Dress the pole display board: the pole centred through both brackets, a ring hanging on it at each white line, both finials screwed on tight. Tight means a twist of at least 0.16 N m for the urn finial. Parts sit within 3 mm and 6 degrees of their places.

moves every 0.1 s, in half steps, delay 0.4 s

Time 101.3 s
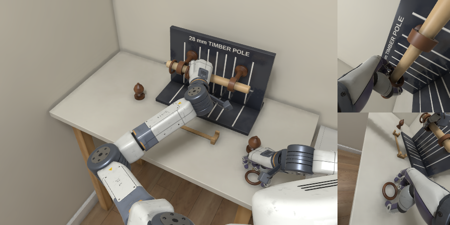C545 R566711388500600500449500586043t515507620i515587620m506544574r490540566l478539560e653643334 L524671469481566573463564433035t515489625i515420626m506457572r490459564l478461558e455677375

R500510500t500502497i500498497m500499500l501500500 L570498461
R500506500 L568500462
Rt500502500i500497499 L562502468e543510515
Rt500503502m500500498r500501498l500500498 L548504476
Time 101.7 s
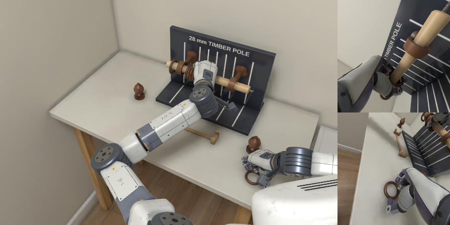C545 R566714388500600500449500586032t515514609i516579609m506544574r490540566l478539560e653646335 L531670465482566573463564433035t515488625i515420626m506457572r490459564l479460557e460679377

R500496500t501505500i501495499m500500497r500500497 L530502484
R500486500m500500497l500500497 L516504491
R500472500m500500497r500500497
R501460502i501495498m500500497l500501498 L500500500
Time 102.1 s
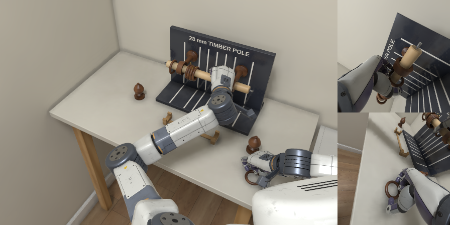C545 R566715388500600500449500586031t515514608i516579608m506543574r490540566l479539559e653646335 L543670458482566573463564433035t515488625i515420626m506457572r490459564l479460557e469681380

R500456500t500506498i501494498m500500497r500501498l501501498
R500464500t500507498m500500497r500501497l501501498
R500480500m500500497l500501498
Rt499506499m500500497r500501497l500500498
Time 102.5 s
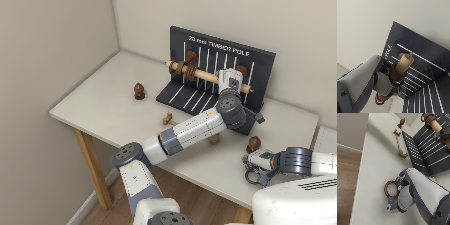C545 R566711388500600500449500586031t516515609i516578608m506543570r490540562l479539556e653643334 L546671456482566573463564433035t515488625i515420626m506457572r490459564l479460557e471682380

Rm500500497l500501498
Rt499505499i500495499m500501498r500501498l500501498
Rt500505499
Rm500501499r500501499 Lt500499500i500501500
